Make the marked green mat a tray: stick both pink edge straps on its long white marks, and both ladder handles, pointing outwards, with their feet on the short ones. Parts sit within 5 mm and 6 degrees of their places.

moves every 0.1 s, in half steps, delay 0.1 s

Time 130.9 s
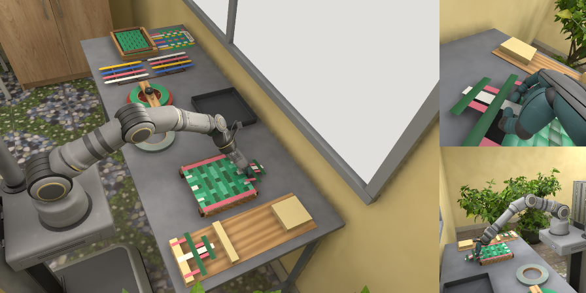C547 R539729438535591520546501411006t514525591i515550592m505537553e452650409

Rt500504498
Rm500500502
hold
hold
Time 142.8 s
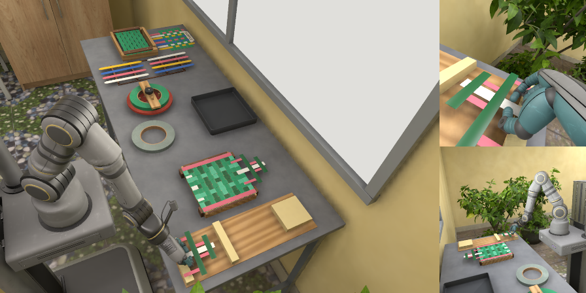C547 R491730355545587522544500410006t515525591i515550592m505537553e429618376

R502472501m500500501
R502472501m500500501
R500480500
Rm500500501
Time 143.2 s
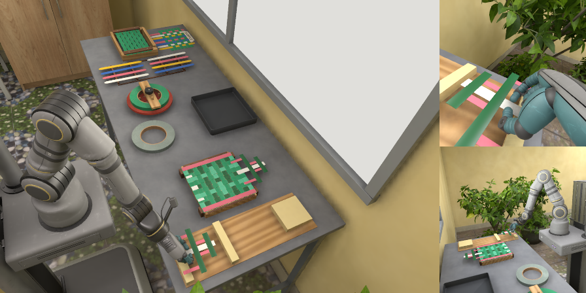C547 R491725355545587522544500410006t515525591i515549592m505537554e424616377

hold
hold
hold
R500498512499490502500
R501494526499476502500
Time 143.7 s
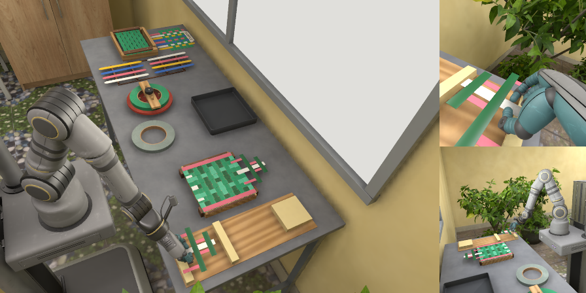C547 R491724355545587522544500410006t515525591i515549592m505537555e423615377

R501492538498456503500
R501492542498444503500
R500494544497436505500
R500496544497434505500t500504498
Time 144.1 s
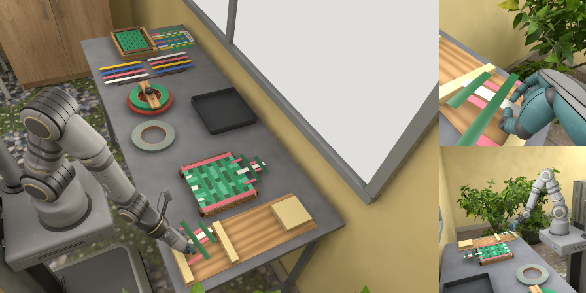C547 R491723362536588531566500425006t515525591i515549592m505537555e421614376

R500494544495432504500t500505498i501495498m500500499
R501496542495432504500t500506497i501494497
R500496544494432503500m500500498
R500496544494432503500t501507496i502493496
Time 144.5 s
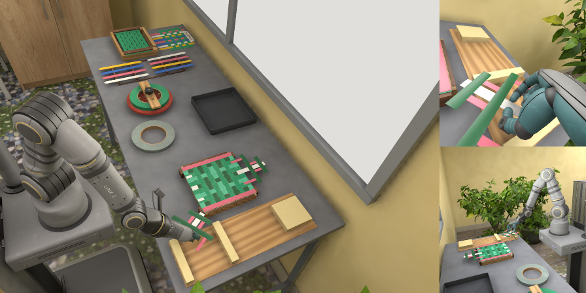C547 R490722370519590540590500457006t514525591i515549592m505537554e419614372

R500496544494432503500t501506497i501494497
R501498542494432503500t501505497i501495497
R501498542495432501500t500504498
R499498541493432500500t500503499i501497498
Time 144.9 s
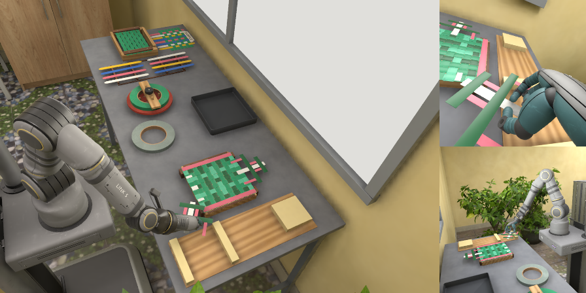C547 R490721378501591540600500497006t515525590i515550592m505537553e420615369

R499498541493432500500m500500501
R498500543493432500500m500500502
R499500541494434499500e528516491
R499500541495434497500e530516492
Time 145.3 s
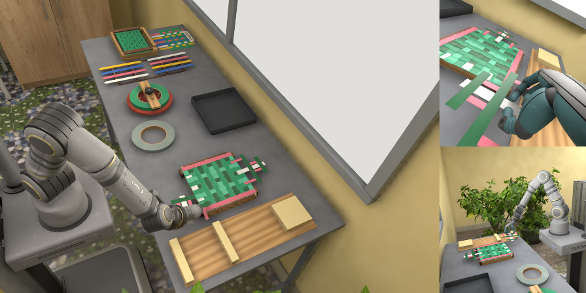C547 R489721385485593533593501538006t515525591i516549592m505537554e425617368

R499498541495434497500e531518495
R501500542495432497500
R501500542495432497500
R501500542496434495500
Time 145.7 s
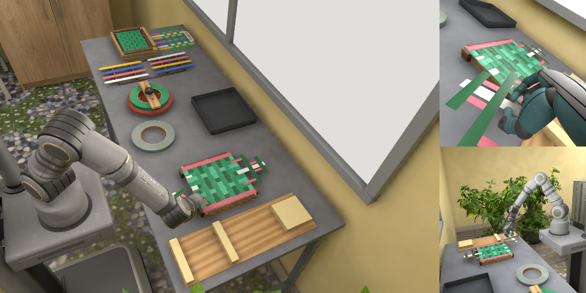C547 R488721392476594522570501572006t515525591i516549591m505537555e430620367

R499500541496434495500
R498502543497434494500
R499504541497434494500
R499504541499434495500
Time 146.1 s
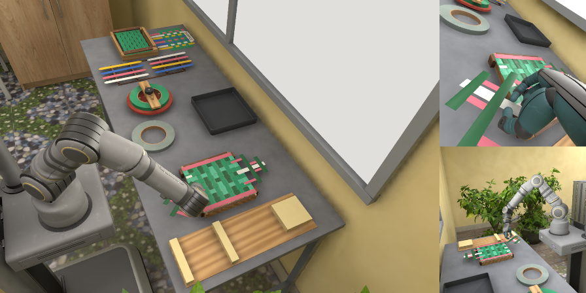C547 R488722399472596508535502594006t515525591i516549591m505537555e436624369

R499506541499434495500
R499506541499434495500
R498508538500434493500e533524543
R498510538500436493500i500497499e531524553
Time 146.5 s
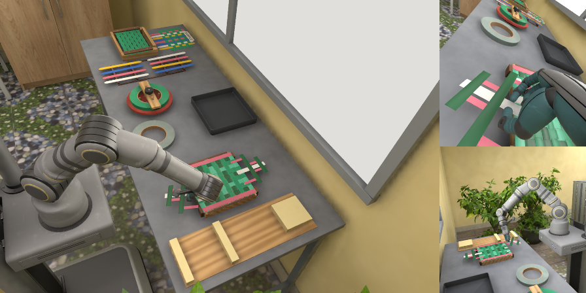C547 R488723406475597497495502600006t515525591i516549591m505537555e443628373

R497514536501438494500e527524560
R498518534501444494500e524524558
R498524527500460496500m500500501e519522551
R498528522499478497500e514520539
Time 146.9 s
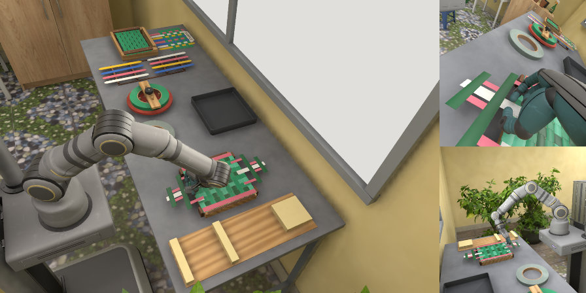C547 R488726412482598489459502591006t515525591i515549592m505537555e448632383

R499522513e509514524
hold
hold
hold
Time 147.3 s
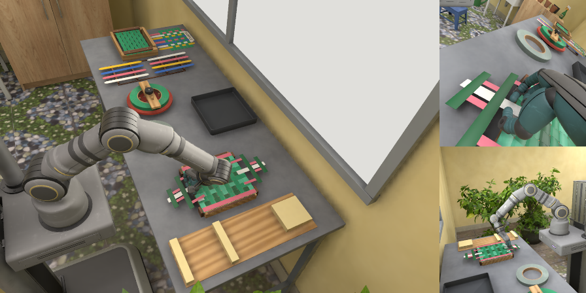C547 R487729414483598488453503588006t515525591i515549592m505537556e450635388

hold
hold
hold
R499498497
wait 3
R499506502503500502500
R497510501e504506505
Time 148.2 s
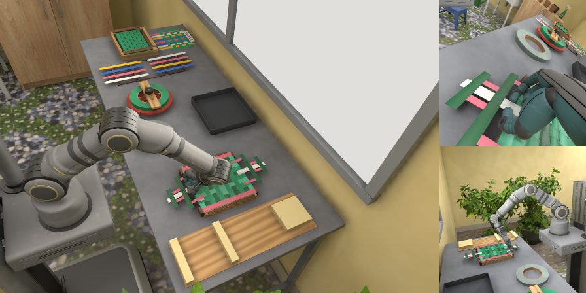C547 R487729414483598488453503588006t515525591i515549592m505537556e449635388

R497512501504500500500e504506509
R498508499503500499500t500502499i500498499e500502512
Rt500501500i500499500
Rt500499500i500501500
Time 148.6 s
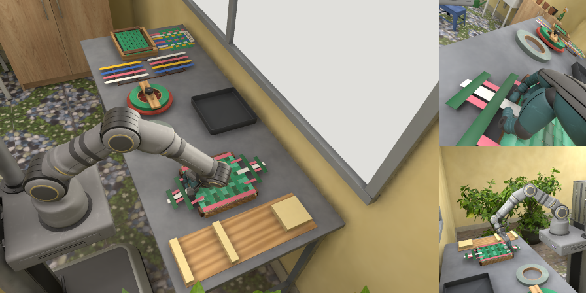C547 R487731414483598490453501588006t515525591i515549592m505537556e450636389

Rt500498500i500502500
R500500500t500497500i500503500
Rt499495500i499507500m500500502
Rt499494500i499509500m500499504
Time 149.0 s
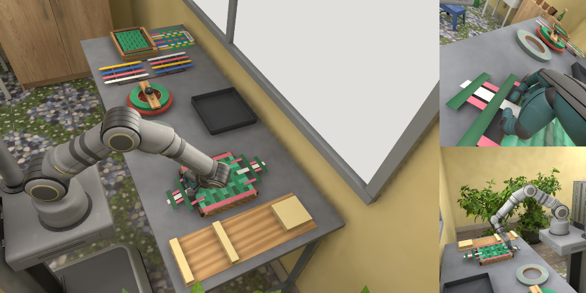C547 R487731414483598490453501588008t515523591i515551592m505537556e450636389

Rt499496500m500500505
Rt500499500m500500504
Rm500500503
hold
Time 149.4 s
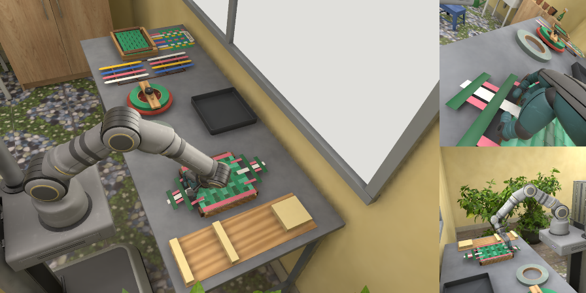C547 R487731414482598490453501588017t514518591i514560592m505537560e450636389

R501496498
R501492498
R504486500
R508482502t500503500i500497500
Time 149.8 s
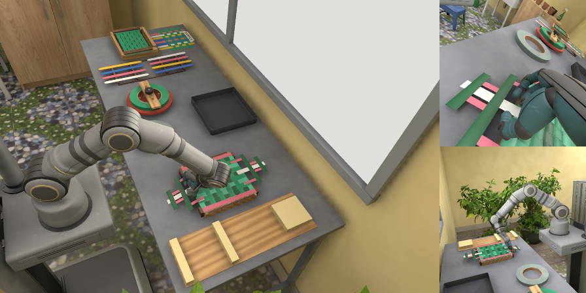C547 R487730414482598490453501588017t514519591i514560592m505537562e450636389

R515482506t500505500i500494500
R521484508
R525492508i500494500
R524496507i501494500
